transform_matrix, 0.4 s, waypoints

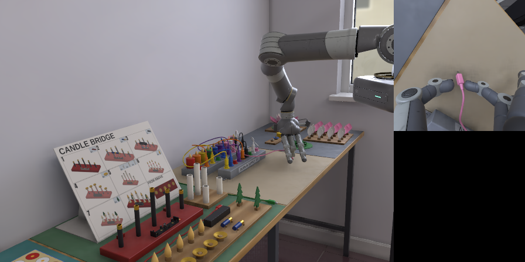R 221 -511 25, -6 4 -100, 7 100 3, 20, tips 0 -23 158, 30 124 157, 0 21 161, -30 124 157. Base. Camera 798 1182 570, -9 -97 -23, -99 10 -4
matrix: -0.996 0.065 -0.058 0.221 0.063 0.997 0.037 -0.511 0.060 0.033 -0.998 0.025; gripper: 0.020; thumb: 0.000 -0.023 0.158; index: 0.030 0.124 0.157; middle: 0.000 0.021 0.161; ring: -0.030 0.124 0.157
base: 0.000 0.000 0.000

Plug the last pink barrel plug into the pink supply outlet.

matrix: -0.947 0.001 -0.322 0.214 0.001 1.000 0.001 -0.508 0.322 0.001 -0.947 0.015; middle: 0.000 0.020 0.160; ring: -0.030 0.124 0.158
